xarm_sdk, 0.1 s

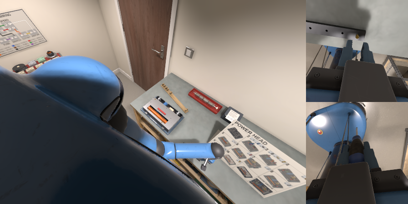R 139 -219 797, 0 0 -100, -9 -100 0, 30. L 390 -107 889, 0 0 -100, -2 -100 0, 22. Base. Head 44 56. Camera 81 51 1728, 40 39 -83, 70 -72 0
right.set_servo_cartesian([139.3, -218.8, 797.2, -180.0, -0.2, -5.0])
right.set_gripper_position(269)
left.set_servo_cartesian([390.4, -106.6, 888.9, 179.8, 0.0, -1.1])
left.set_gripper_position(198)
base.move(0.0, 0.0, 0.0)
head.move(44.1, 55.9)

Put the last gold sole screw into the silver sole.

right.set_servo_cartesian([139.6, -219.4, 797.2, -179.9, -0.1, -5.0])
right.set_gripper_position(1)
left.set_servo_cartesian([394.7, -106.8, 871.6, 179.8, 0.0, -0.8])
base.move(0.1, -0.1, 0.0)
